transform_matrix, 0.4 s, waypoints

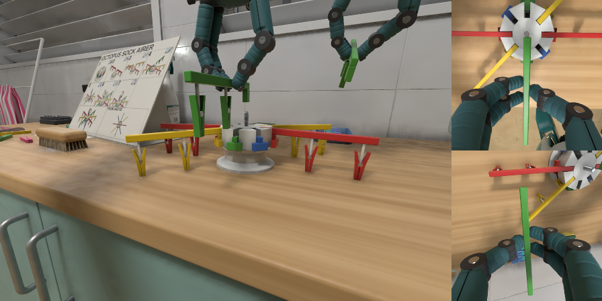R 522 -189 1073, 40 4 -91, 39 89 21, 3, tips 0 -10 145, 12 10 147, -12 10 146. L 476 -8 1027, 0 3 -100, -46 -89 -2, 3, tips 0 10 145, 12 -11 146, -12 -10 147. Base. Head 0 14. Camera 195 0 1002, 97 0 -25, 0 -100 0
right matrix: -0.826 0.393 0.404 0.522 0.445 0.895 0.038 -0.189 -0.346 0.211 -0.914 1.073; gripper: 0.003; thumb: 0.000 -0.010 0.145; index: 0.012 0.010 0.147; middle: -0.012 0.010 0.146
left matrix: 0.887 -0.461 0.003 0.476 -0.461 -0.887 0.026 -0.008 -0.009 -0.024 -1.000 1.027; gripper: 0.003; thumb: 0.000 0.010 0.145; index: 0.012 -0.011 0.146; middle: -0.012 -0.010 0.147
base: 0.000 0.000 0.000
head: -0.001 0.250

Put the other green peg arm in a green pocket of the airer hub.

right matrix: -0.826 0.393 0.404 0.522 0.445 0.895 0.039 -0.190 -0.346 0.212 -0.914 1.073; gripper: 0.000; thumb: 0.000 0.000 0.140; index: 0.012 0.001 0.143; middle: -0.012 0.002 0.143
left matrix: 0.888 -0.460 -0.001 0.463 -0.460 -0.887 0.025 0.001 -0.012 -0.021 -1.000 1.008; gripper: 0.000; thumb: 0.000 0.000 0.141; index: 0.012 -0.003 0.144; middle: -0.012 0.000 0.143
